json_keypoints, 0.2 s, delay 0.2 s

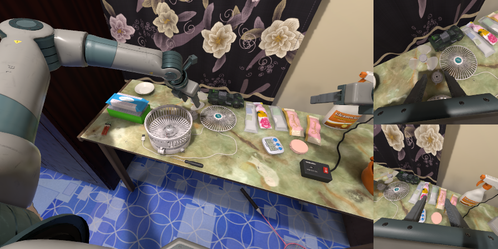R 653 -266 257, 68 18 -71, 25 -97 0, 60. L 697 179 100, 44 -15 -89, -32 -95 0, 56. Base. Head 17 48. Camera 131 23 609, 63 20 -75, 30 -95 0
{"right": {"points": [571.2, -287.4, 342.3, 643.1, -227.2, 257.4, 663.4, -304.6, 257.4]}, "left": {"points": [644.3, 196.5, 206.6, 685.1, 142.9, 100.2, 709.5, 215.3, 100.5]}, "base": [0.0, 0.0, 0.000], "head": [0.303, 0.840]}

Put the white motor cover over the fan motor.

{"right": {"points": [571.2, -287.5, 342.7, 643.1, -227.2, 257.9, 663.4, -304.6, 257.8]}, "left": {"points": [648.9, 197.5, 170.2, 687.4, 141.3, 64.3, 715.1, 212.5, 64.1]}}
